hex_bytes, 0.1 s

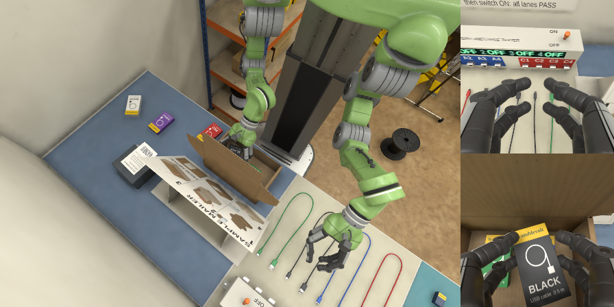R 23 864 363, -36 80 -48, -81 -1 59, 45, tips 18 -30 147, 18 31 147, -18 33 147, -18 -33 147. L 250 736 22, -42 72 -56, -80 0 60, 15, tips 18 16 147, 18 -16 146, -18 -16 147, -18 16 147. Base. Camera 1763, 2 91 41, 100 -2 0

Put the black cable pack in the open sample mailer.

7A77F6871800800800A3A80080080080080080080080080080080D7F3800800800800800800E08800800800800800800800800800800800800800800800
